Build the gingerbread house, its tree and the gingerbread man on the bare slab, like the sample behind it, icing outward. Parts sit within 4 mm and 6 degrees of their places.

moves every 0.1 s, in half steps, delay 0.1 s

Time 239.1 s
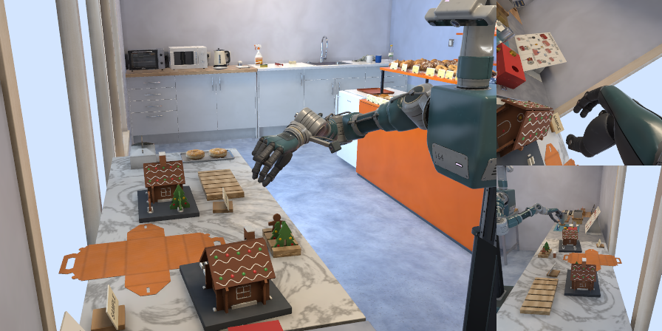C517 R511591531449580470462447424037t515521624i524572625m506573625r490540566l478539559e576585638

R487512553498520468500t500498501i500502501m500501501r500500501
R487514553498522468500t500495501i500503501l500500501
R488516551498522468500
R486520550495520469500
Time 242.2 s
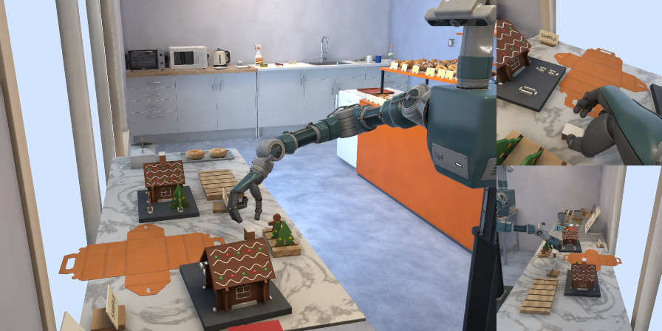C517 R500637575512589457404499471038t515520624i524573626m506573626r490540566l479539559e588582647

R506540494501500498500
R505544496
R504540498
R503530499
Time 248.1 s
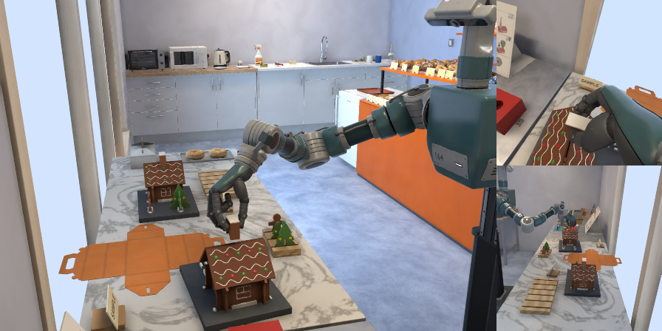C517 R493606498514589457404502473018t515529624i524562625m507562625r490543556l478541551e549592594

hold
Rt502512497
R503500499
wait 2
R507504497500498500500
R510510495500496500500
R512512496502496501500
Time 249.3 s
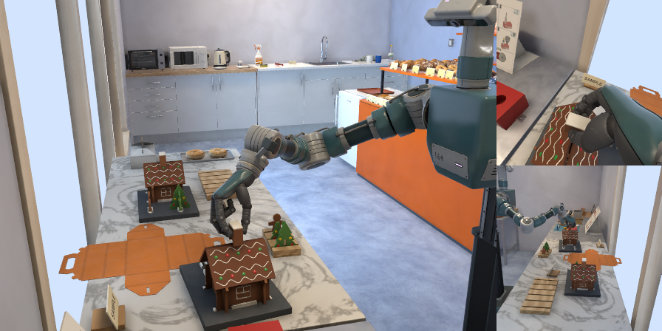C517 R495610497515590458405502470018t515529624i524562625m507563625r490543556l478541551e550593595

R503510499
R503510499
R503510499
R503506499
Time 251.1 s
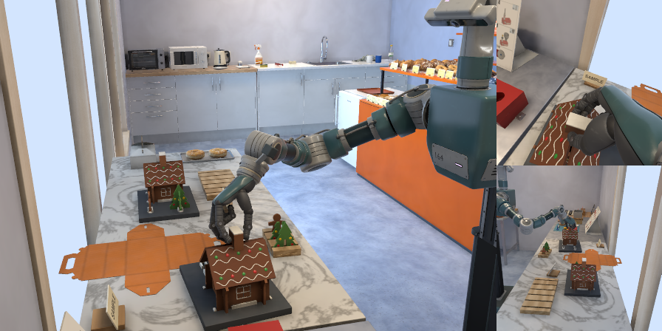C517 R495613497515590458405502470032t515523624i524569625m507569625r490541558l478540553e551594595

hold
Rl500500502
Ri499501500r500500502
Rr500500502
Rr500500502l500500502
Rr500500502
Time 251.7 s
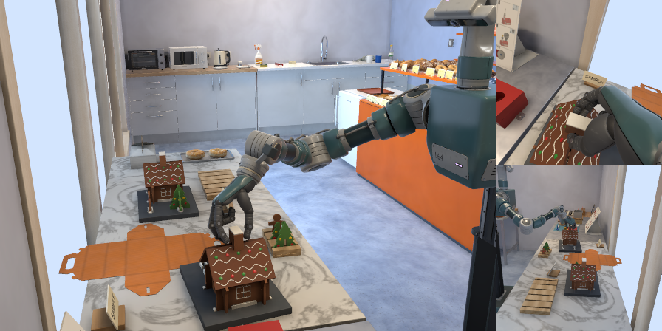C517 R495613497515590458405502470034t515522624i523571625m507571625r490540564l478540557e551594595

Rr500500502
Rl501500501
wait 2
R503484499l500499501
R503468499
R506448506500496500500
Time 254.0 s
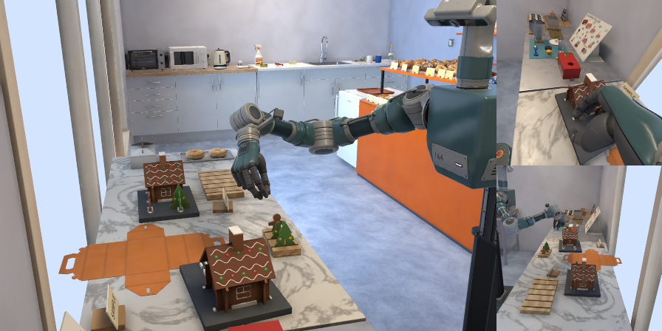C517 R514604544539590479467493406018t515531624i523564625m507564625r490540566l479539560e564589624

R526530561497462501500
R527534559497464501500
R527540559497464501500
R526550558497464501500e512502512
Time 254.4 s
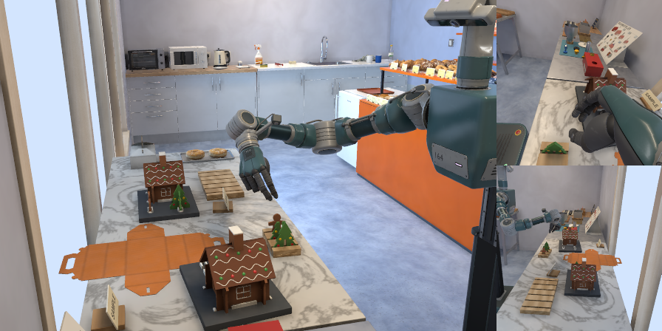C517 R518610556542590487490490401018t515531624i523564625m507564625r490540566l479539560e566590626

R524558552497466501500
R520560540500476500500
R515556525500484500500
R509544512500490500500
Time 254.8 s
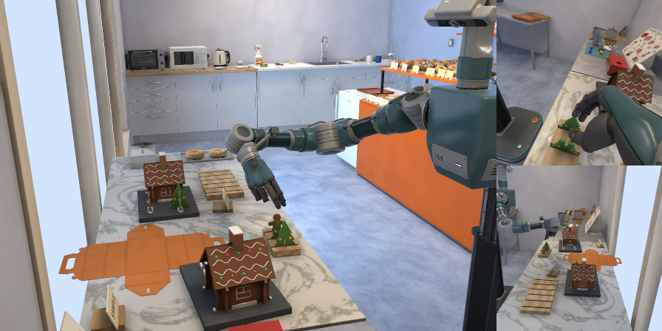C517 R523624568544590496514488402018t515531624i523564625m507564625r490540566l479539560e569592628

R506530506
R503514499
hold
R504500498
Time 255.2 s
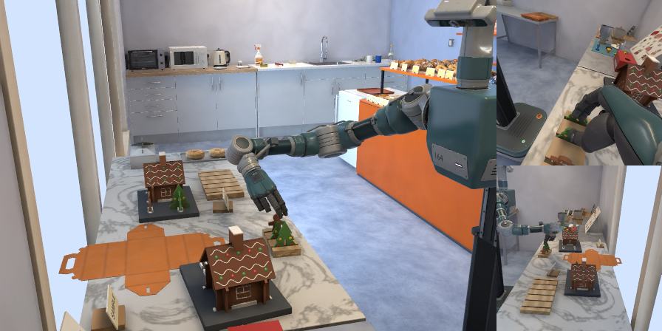C517 R524630569544590497517488402018t515531624i523564625m507564625r490540566l479539560e569594628

hold
R503500499
R501512498
R504524498502500501500
R504536498
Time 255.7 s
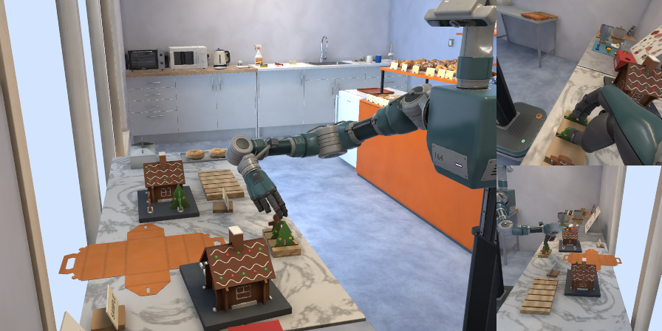C517 R524631569544590497517488402018t515531624i523564625m507564625r490540566l479539560e569594627

R503540499
R503536499
R503526499
hold
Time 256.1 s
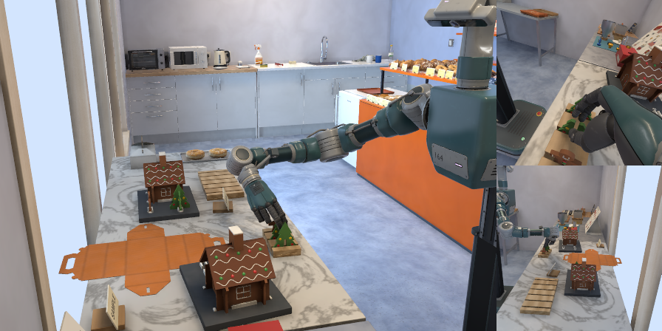C517 R524639569544590497517489402018t515531624i523564625m507564625r490540566l479539560e570597626

R504502498
hold
Rt500504500i500496500m500495500
hold
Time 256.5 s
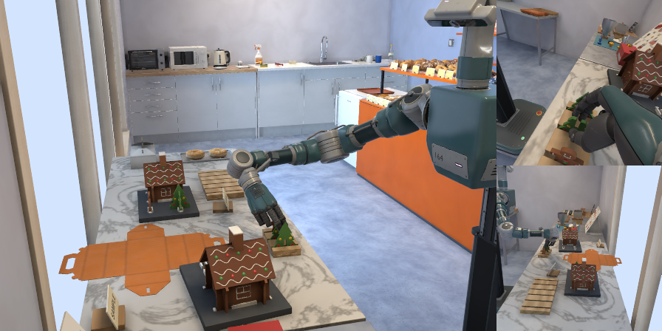C517 R524641569544590497517489402017t515531624i523563625m507563625r490540566l479539560e570597626

Rt500504500i500495500m500495500
Rt500504500i500495500m500495500
Ri500495500m500495500
Rt500503500i500495500m500495500
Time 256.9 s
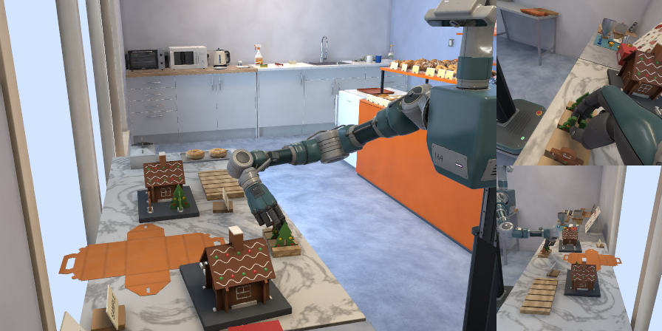C517 R524641569544590497517489402006t515536624i523557625m507556625r490540566l479539560e570597626

Rt500504500i500495500m500495500
Rt499500500m500499500
Rt500506498i500498499m499498498r500500499l500500499
Rt501511496i499496498m499496497r500500497l500500497
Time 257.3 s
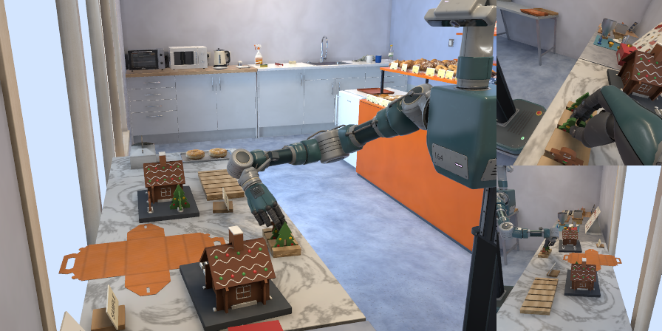C517 R524640569544590497517489402004t515535625i524554626m507554626r490540566l479539560e570597626

Rt502516494i498495497m499494496l501500497
Rt502514495m500494497r500500497
R501494498i498493497m500493497r500500497l501501498
R501482498l501500498
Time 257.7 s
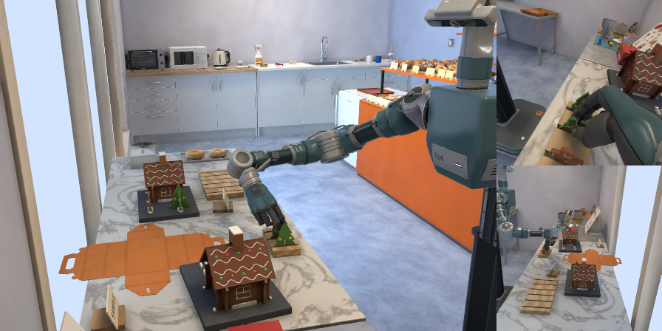C517 R524640569544590497517489402001t515538624i523555625m506554625r490540563l479539557e570597626

R501472498r500500497l500500498
R503466499r500500497l500500498
R503466499
R503470499r500501497l500501498
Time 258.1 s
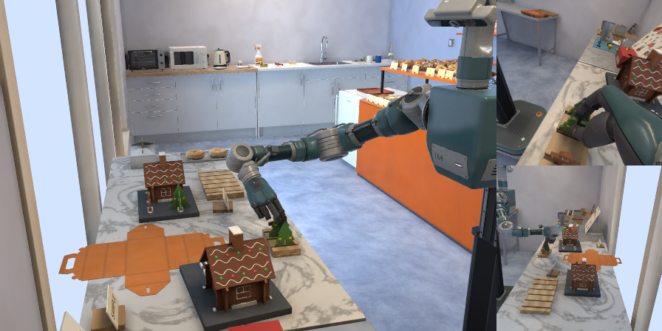C517 R524635569544590498517489402001t515538624i523555625m507553625r490540560l479540554e570596627

R504480498
hold
Rr499501499l500501498
Rt501511497i499493498m499496498
Rt501509497i500494498r500501499
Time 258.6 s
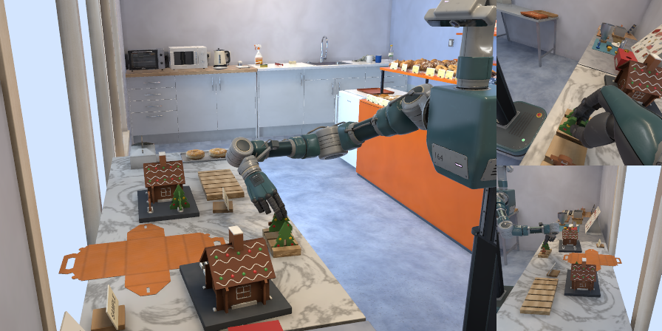C517 R524632569544590497517489402001t515538624i523555625m507553625r490541557l478541552e570595627

R501490498r500501499
R498476496i499495498
R488462493501508503500m500497499r500501499
R473456486501518503500
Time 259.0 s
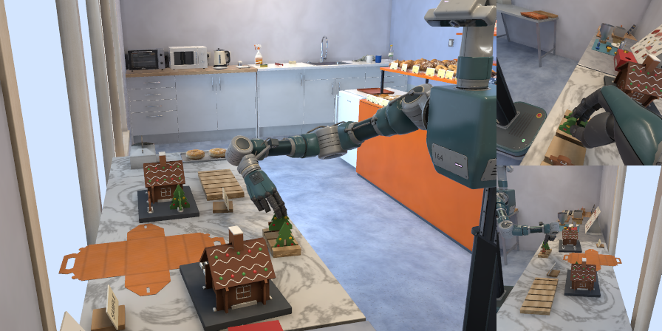C517 R523628569544590497517489402002t515537624i524554625m506553625r490542556l478542551e569594627

R459456482501528503500
R450466474501534503500
R447476472501536503500e485488491
R447482468501538503500
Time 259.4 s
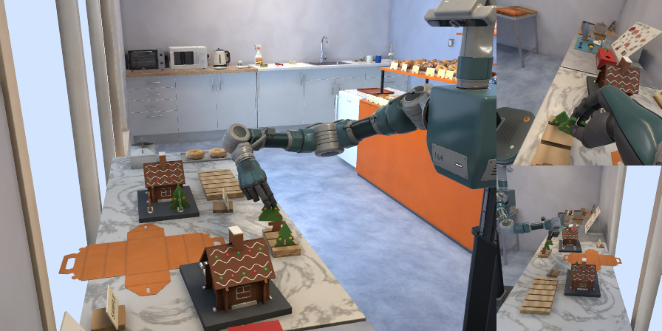C517 R514620564541591489496490401002t515537624i524554625m506554625r490543556l478542551e566591626

R448488466502538504500t501511497i499494498m499495498
R451494465502538504500t501512496
R452496464501538503500t501514495i498493497m499494497
R454500460501538503500m500494497
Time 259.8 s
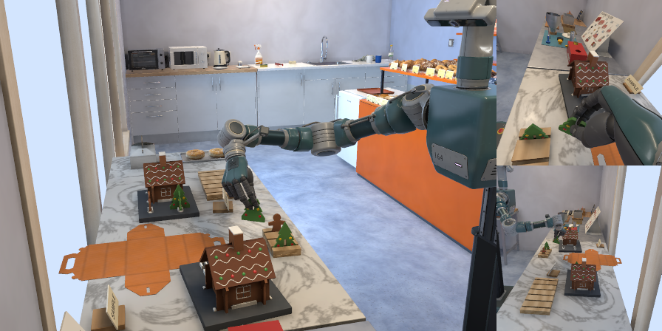C517 R503618558536591480472491404001t515538624i524554625m506553625r490543556l478542551e564591624

R456504457502538504500
R457506455502538504500
R458508453502538504500
R459510452503538502500
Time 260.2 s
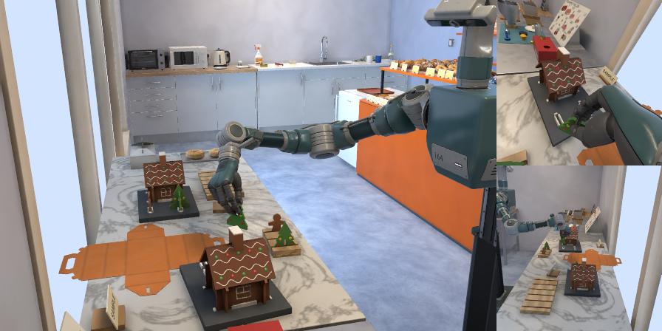C517 R492619549528592472447491416001t515538624i523554625m506553625r490543556l478542551e562592620

R461512448503538502500
R463514445502538504500
R466520444502536504500
R468524445502536501500
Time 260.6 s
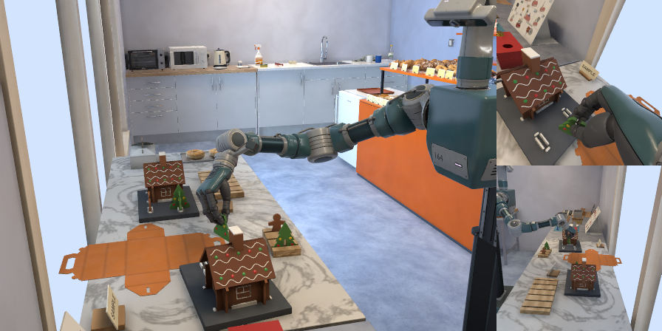C517 R482622537518593467423492436001t515538624i523555625m506553625r490543556l478542551e559595613

R471526447502532501500e486506466
R477528453502528501500
R486530466502520501500
R494528480502512501500t501511497i499493498m499495498
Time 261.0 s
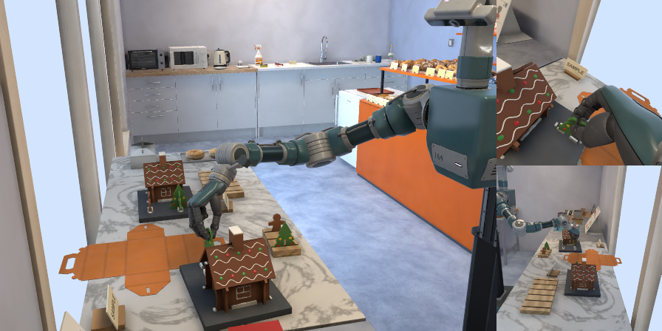C517 R476628528511593465412493453001t515538624i523555625m506553625r490543556l478542551e556596608

R499520490501506503500t501509497i500494498m500496498
hold
Ri499495498
Rm499496498
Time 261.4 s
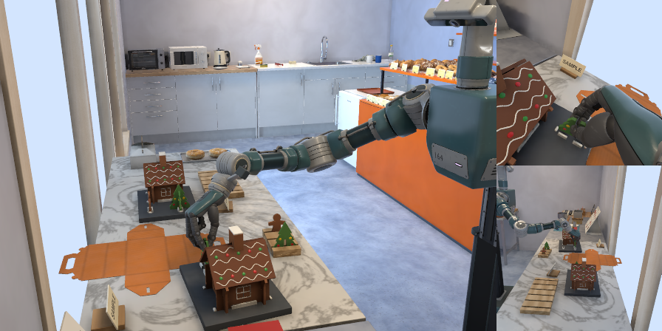C517 R474632525508593465410492458002t515537624i524554625m507553625r490543556l478542551e556598605

hold
R501502498503504499500
R497510498508510495500
R497514498508512495500
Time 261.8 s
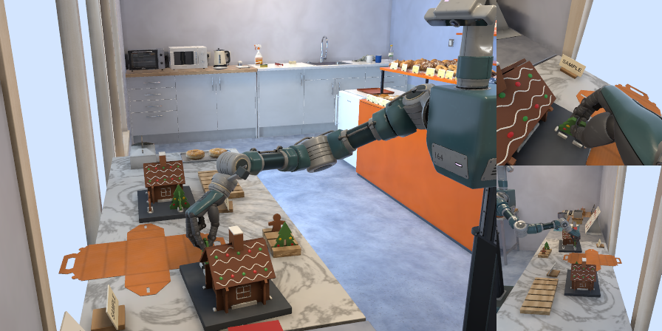C517 R474633525508594466409493460002t515537624i524554625m506553625r490543556l478542551e556598604

R501516498
R504514498
R505508496
R502504497497500498500
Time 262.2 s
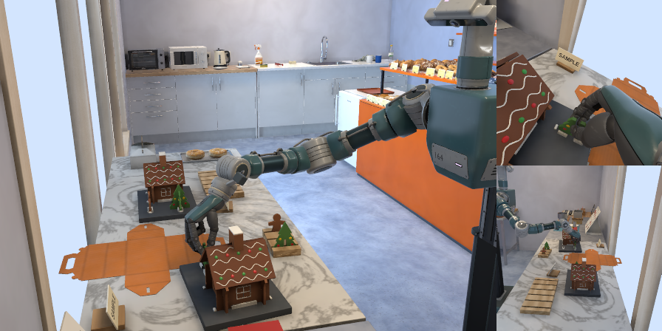C517 R473636525509594468407496464002t515537624i524554625m506553625r490543556l478542551e556598603

R501506503487500494500
R500506507484500495500
R501504505
R502502501
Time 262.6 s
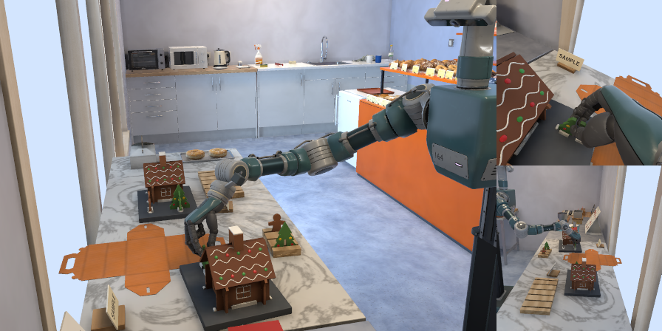C517 R473637525511591460407496464002t515537624i524554625m506553625r490543556l478542551e557600604

hold
hold
Rt501505499i499497499m500498499
Rt500501500i500499500m500499500
Rt500499500i500501500m500501500
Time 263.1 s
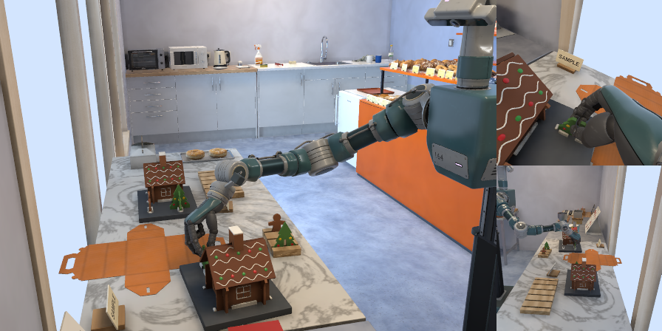C517 R473637525511591460407496464002t515537624i523554625m506553625r490543556l478542551e557600604

Rt500499500i500502500m500502500
Rt500498500i500503500m500503500
Rt500497500i500503500m500503500
Rt500494500i500507500m500508500r500500503l500499503
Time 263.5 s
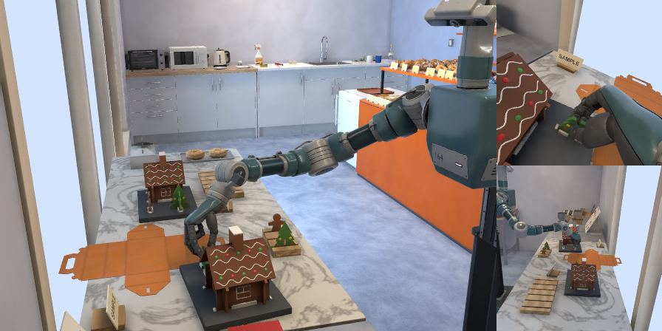C517 R473638525511591460407496464008t515534625i524557625m506556625r490543556l478542551e557600604

Rt500496500r500499504
Rr500498507l501498506
Rl500499504
Rr500500504l500500503
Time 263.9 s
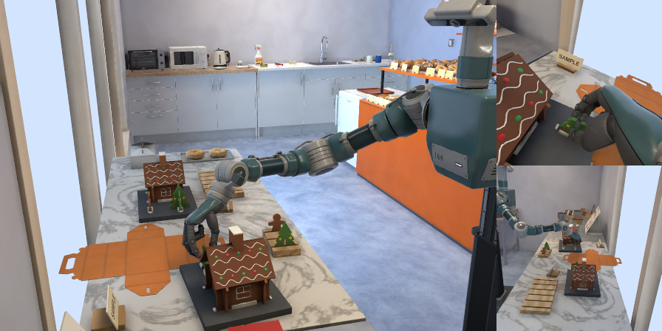C517 R473638525511591460407496464018t515531624i524563625m506563625r490541561l478540555e557600604

Rr500500502l500500502
Rr500500502
hold
Rr500500502l501500501
Rr500499501
hold
Rl500499501
hold
R504492498
R504478498
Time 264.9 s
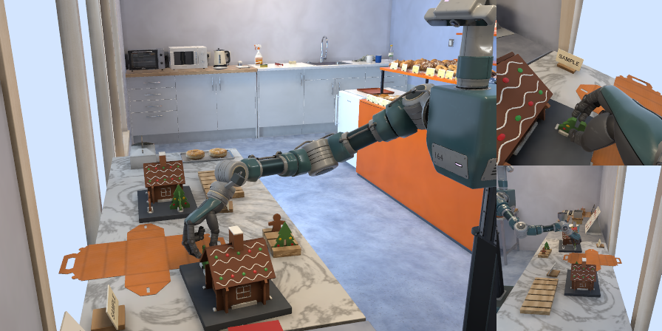C517 R473638525511591460407496464018t515530625i524563625m506563625r490540566l479539559e557600604

R503462499
R503446499
R501440498
R501442498
